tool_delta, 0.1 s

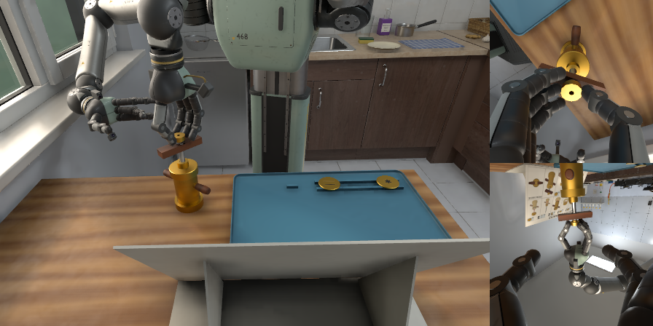R -316 334 714, 76 0 -64, 64 0 76, 80, tips 0 -50 145, 23 102 129, 0 48 147, -23 102 129. L -152 307 589, -2 100 4, -56 2 -83, 23, tips 0 21 145, 23 -16 146, 0 -20 147, -23 -14 146. Base. Camera 505, -2 55 84, 100 3 0

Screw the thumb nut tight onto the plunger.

R500500500500500500499t500500500i500500500m500501500r500500500 L500500502502501556485t500495499i500501500m500505499r500500500 B500500500
